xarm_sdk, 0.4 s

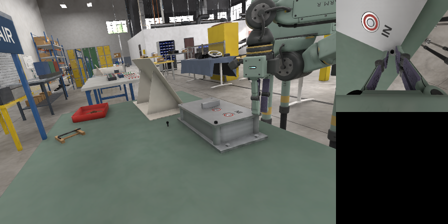R 541 10 953, 0 0 -100, -100 -8 0, 18. Base. Camera 1070 247 1139, -60 -74 -30, -75 65 -12
arm.set_servo_cartesian([541.2, 10.1, 953.1, -180.0, 0.2, -85.6])
arm.set_gripper_position(125)
base.move(0.0, 0.0, 0.0)

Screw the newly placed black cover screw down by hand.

arm.set_servo_cartesian([536.2, 7.1, 952.8, -179.9, 0.0, -30.3])
